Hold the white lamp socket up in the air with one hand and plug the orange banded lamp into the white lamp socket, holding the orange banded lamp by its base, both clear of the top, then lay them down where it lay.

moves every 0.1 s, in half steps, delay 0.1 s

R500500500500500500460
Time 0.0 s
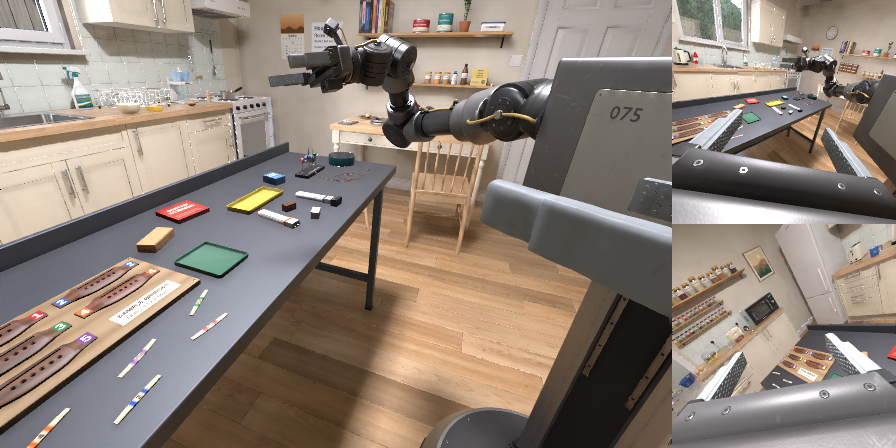C526 R473502418414509450455530584110e552537493 L531514290464507593593509536110e599552207

R498502499500498500460
R494506498500494497460
R487514494498486493460
R478522492496476489465
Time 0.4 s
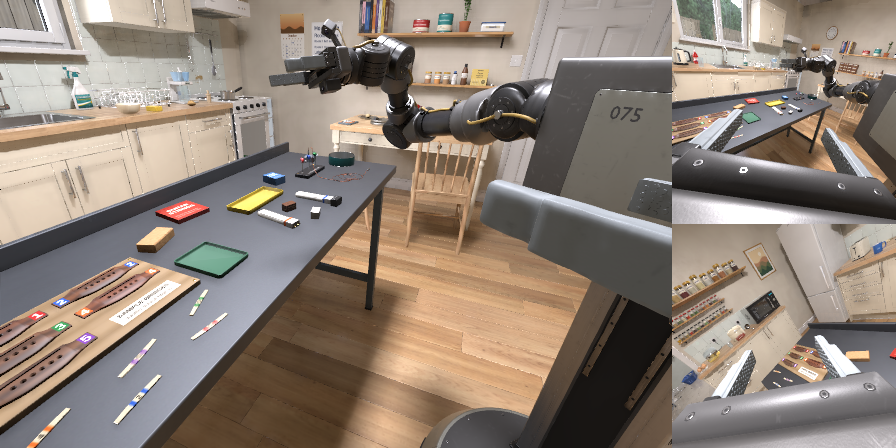C526 R472503417415510448453531583076e552537492 L531514290464507593593509536110e599552208

R472530490496470486500
R468534489496466486500
R468538489497464485500
R471540492497462485500
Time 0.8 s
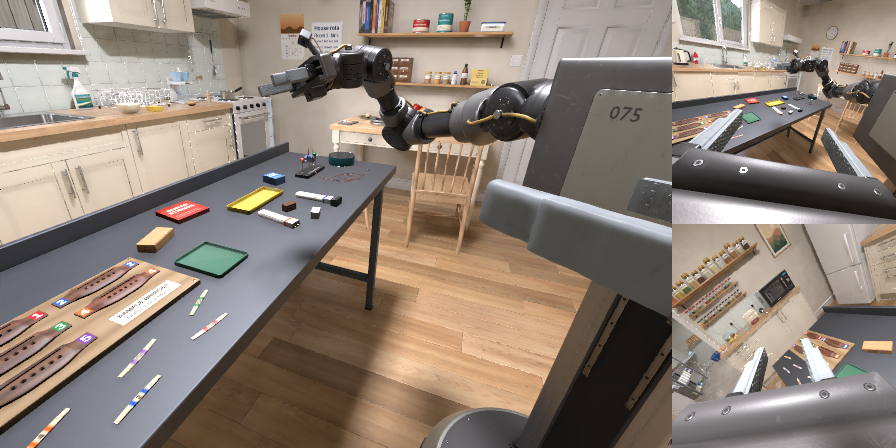C526 R466509415430516431440538570048e551539492 L531514290464507593593509536110e599552208

R474542494499462486500
R476546498500464487500
R477548502501464486500
R482550506503462487500
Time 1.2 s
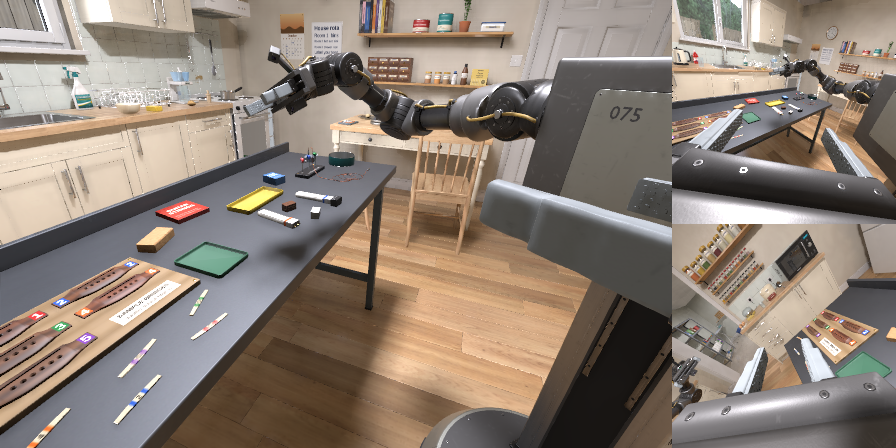C526 R461518414452522415428545552048e549532492 L531514290464507593593509536110e599552208

R484554513504462488500
R488558521506464492500
R496566530511464493500
R504576537514462496500
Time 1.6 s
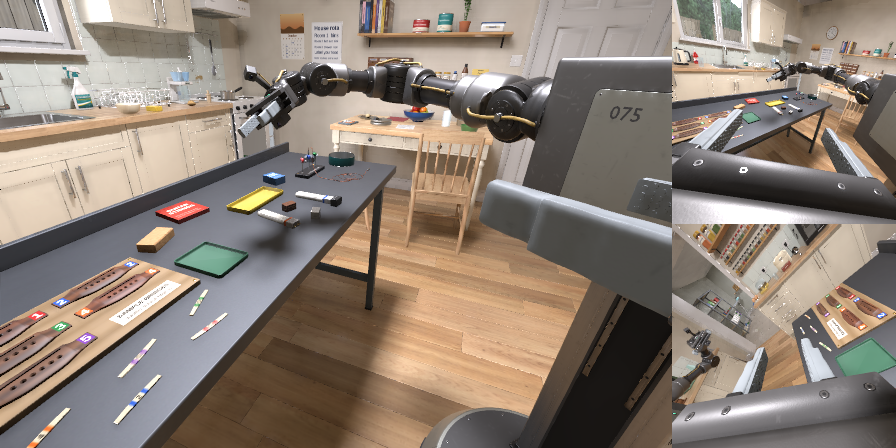C526 R458529417477528407420550534048e545508492 L531514290464507593593509536110e599552208

R511580543516464500500
R518586554519466502500
R526586563521470506500
R534586569522474511500
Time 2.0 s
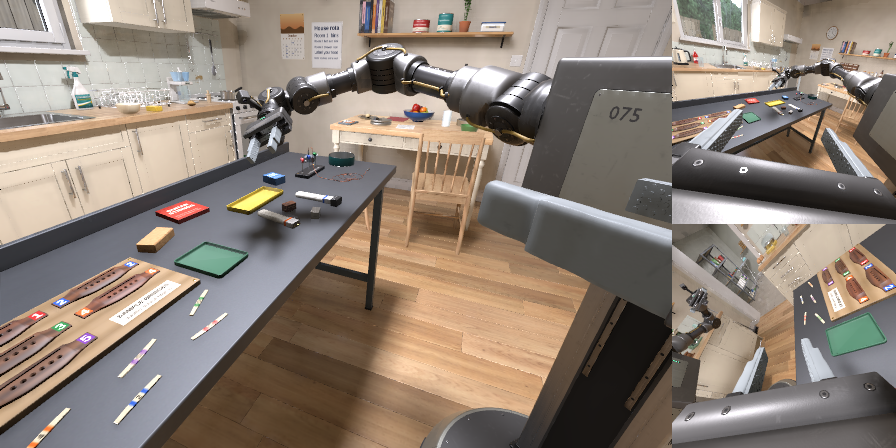C526 R460546427501539408414546519048e534499484 L531514290464507593593509536110e599552208

R541584573524478515500
R548582578526482519500
R551578580526486522500
R554576580527488524500
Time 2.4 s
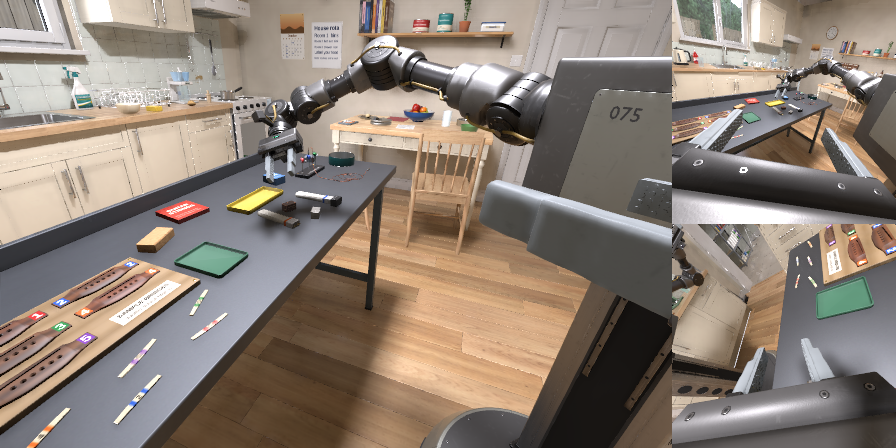C526 R469563442508555417407534513048e532497482 L531514290464507593593509536110e599552207

R555572581525490526500
R558570581525492526500
R556562577524494525500
R553556571522496523500
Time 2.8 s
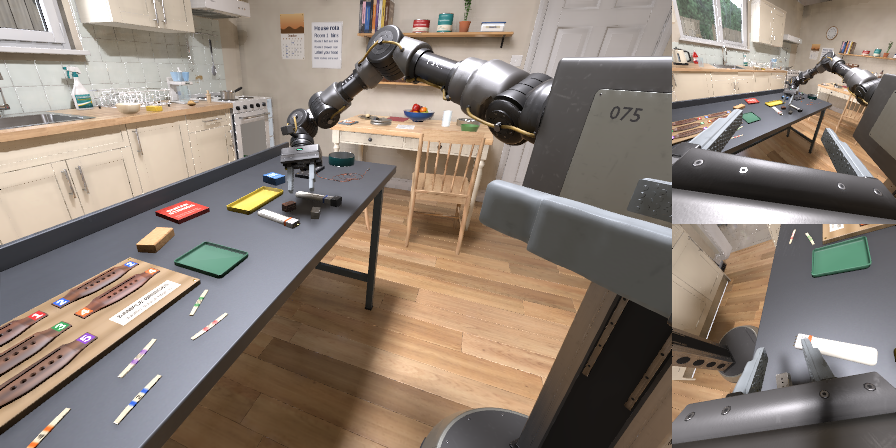C526 R480577458502569428402514511048e536491483 L531514290464507593593509536110e599552208

R543544558518498520500
R528530538513498513500
R515516520
R505506507503500503500
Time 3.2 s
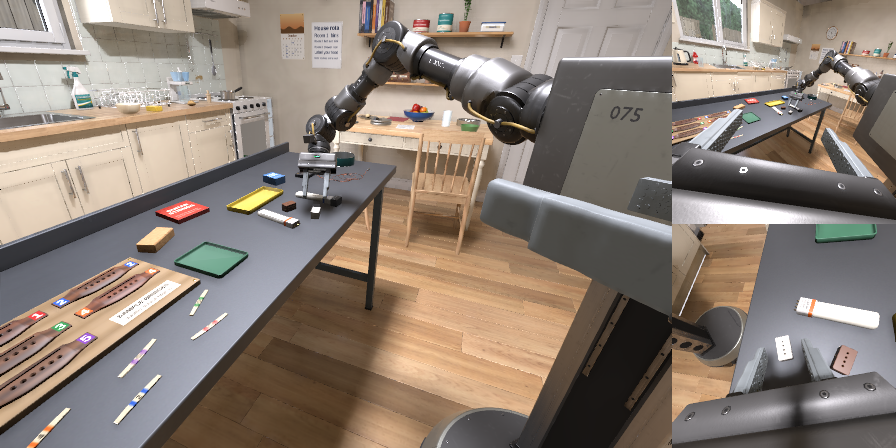C526 R487585469494576436401500510048e539488484 L531514290464507593593509536110e599552208

hold
hold
R501500498
R501508496
R501518493
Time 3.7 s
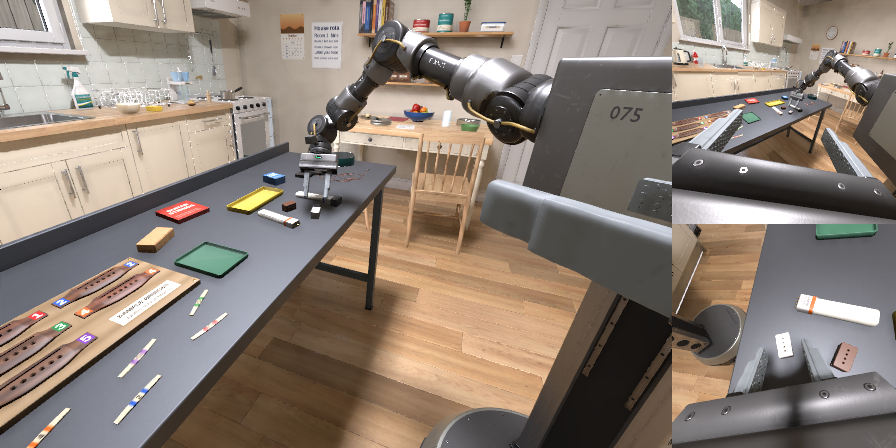C526 R488586469493577436401500510048e540487484 L531514290464507593593509536110e599552208

R501530486
R500538482
R500538482498498499500
R500534484
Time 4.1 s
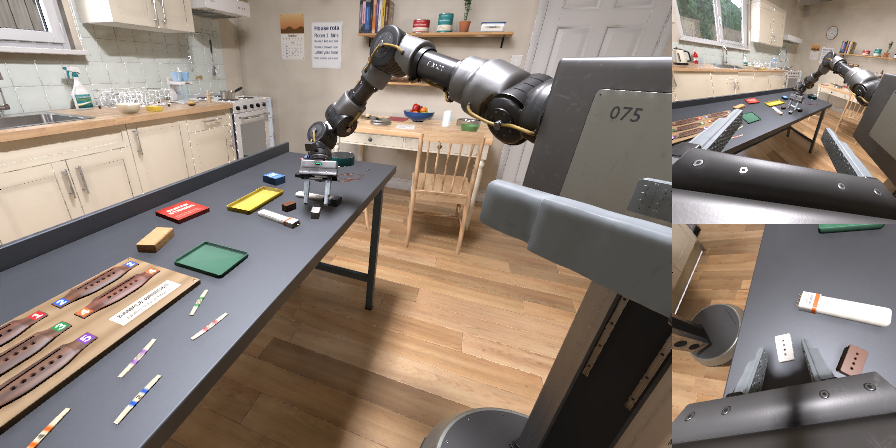C526 R488591467493577436401500510048e538490484 L531514290464507593593509536110e599552208

R502524488500500500500
R501514493
hold
R500502497
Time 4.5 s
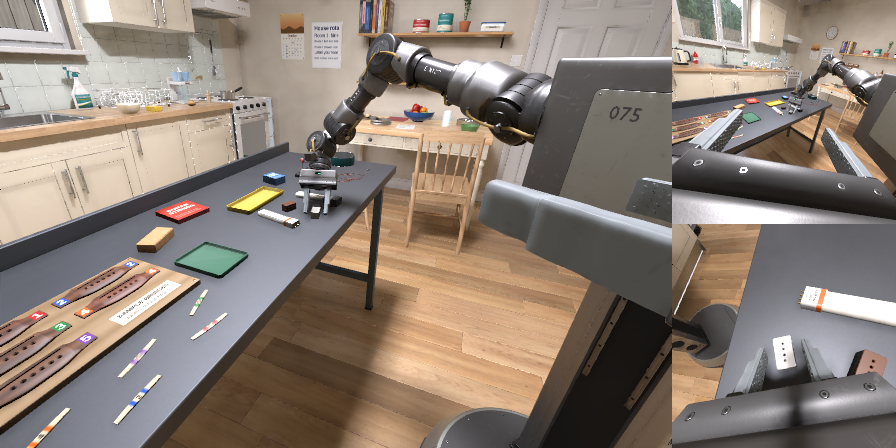C526 R488597464494576436400500510048e537494484 L531514290464507593593509536110e599552208

hold
R500500500500500500460
R500498500500500500460
R500498500500500500460
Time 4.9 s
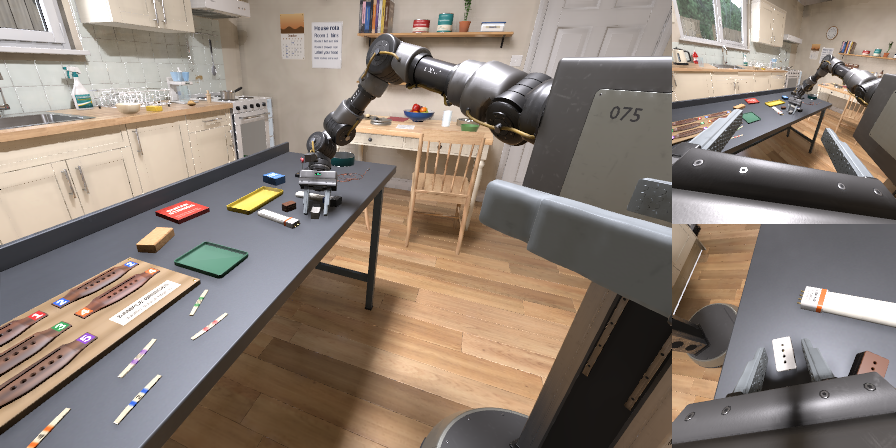C526 R488597464494576436400500510048e536494484 L531514290464507593593509536110e599552208

R500500500500500500462
hold
hold
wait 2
R500492500 L496504507500500500460
